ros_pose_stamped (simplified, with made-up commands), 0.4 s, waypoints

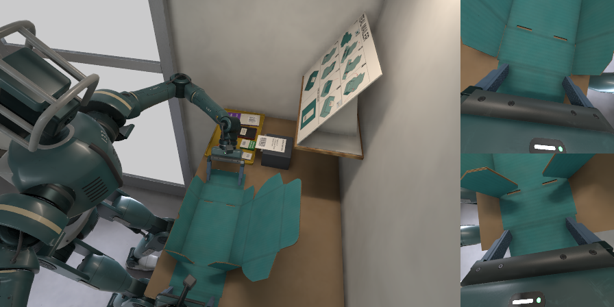R 419 -235 818, 4 58 -81, 100 -7 0, 110. L 442 184 818, -3 -58 -81, -100 4 0, 110. Base. Camera 565 -461 1637, -10 69 -72, 99 15 0
right_pose: {position: {x: 0.4188, y: -0.2346, z: 0.8181}, orientation: {x: -0.696, y: -0.649, z: -0.225, w: 0.208}}
right_gripper: {position: 0.1099}
left_pose: {position: {x: 0.4421, y: 0.1841, z: 0.8181}, orientation: {x: 0.658, y: -0.688, z: 0.212, w: 0.221}}
left_gripper: {position: 0.1096}
base: {forward: 0.0000, left: 0.0000, turn_left: 0.000}

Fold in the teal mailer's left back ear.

right_pose: {position: {x: 0.4188, y: -0.2343, z: 0.8084}, orientation: {x: -0.697, y: -0.651, z: -0.223, w: 0.203}}
right_gripper: {position: 0.1098}
left_pose: {position: {x: 0.4556, y: 0.1942, z: 0.8347}, orientation: {x: 0.669, y: -0.685, z: 0.199, w: 0.208}}
left_gripper: {position: 0.0565}
